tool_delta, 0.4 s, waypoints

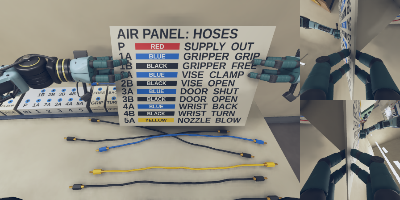R 293 288 316, -98 10 17, -20 -49 -85, 0, tips 19 -5 130, 19 7 130, -19 6 130, -19 -5 131. L -74 287 316, 98 10 18, -20 48 85, 0, tips 19 6 130, 19 -6 130, -19 -6 130, -19 6 131. Base. Head 0 54. Camera 556, 0 81 58, 100 0 0

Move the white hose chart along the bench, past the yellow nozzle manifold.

R500501500500500500500t500531476i500458459m500458459r500543455 L500500499500500500500t500469477i500542460m500542460r500458457 B543420514
